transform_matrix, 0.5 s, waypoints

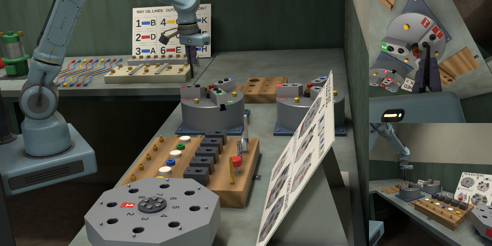R 544 -107 216, 1 1 -100, -31 95 0, 7. Base. Camera -163 -1643 622, 37 86 -35, 90 -42 -9
matrix: -0.950 -0.313 0.011 0.544 -0.313 0.950 0.006 -0.107 -0.013 0.002 -1.000 0.216; gripper: 0.007
base: 0.000 0.000 0.000

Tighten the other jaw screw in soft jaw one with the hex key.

matrix: -0.215 -0.977 0.007 0.546 -0.977 0.215 0.010 -0.112 -0.011 -0.005 -1.000 0.217; gripper: 0.000
